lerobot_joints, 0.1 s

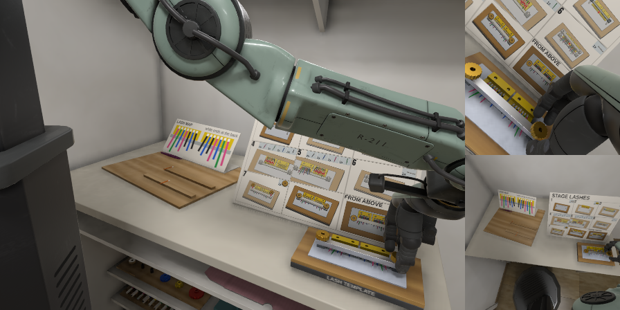R joints 104 35 41 40 -72 -91, 59 -601 61, 2 -1 -100, 91 -42 2, 34, tips 19 30 149, 31 82 150, 8 83 150, -13 48 79. Torso joints 826. Base. Camera -353 -259 384, 94 -8 -32, -8 -100 3
{"j1.pos": 104.4, "j2.pos": 34.7, "j3.pos": 41.0, "j4.pos": 39.6, "j5.pos": -72.4, "j6.pos": -90.7, "grip.pos": 29, "thumb_x.pos": 19.0, "thumb_y.pos": 29.7, "thumb_z.pos": 149.0, "index_x.pos": 30.9, "index_y.pos": 82.4, "index_z.pos": 149.9, "middle_x.pos": 8.1, "middle_y.pos": 82.6, "middle_z.pos": 149.8, "ring_x.pos": -13.3, "ring_y.pos": 48.0, "ring_z.pos": 79.4, "t1.pos": 825.7, "forward.pos": 0.0, "left.pos": 0.0, "turn_left.pos": 0.0}

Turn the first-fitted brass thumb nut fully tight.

{"j1.pos": 104.4, "j2.pos": 35.1, "j3.pos": 39.6, "j4.pos": 39.8, "j5.pos": -71.5, "j6.pos": -91.5, "grip.pos": 30, "thumb_x.pos": 19.0, "thumb_y.pos": 29.8, "thumb_z.pos": 149.1, "index_x.pos": 30.9, "index_y.pos": 82.2, "index_z.pos": 149.9, "middle_x.pos": 8.4, "middle_y.pos": 83.4, "middle_z.pos": 149.8, "ring_x.pos": -13.3, "ring_y.pos": 47.9, "ring_z.pos": 79.5, "t1.pos": 825.7, "forward.pos": 0.1, "left.pos": 0.0, "turn_left.pos": 0.0}
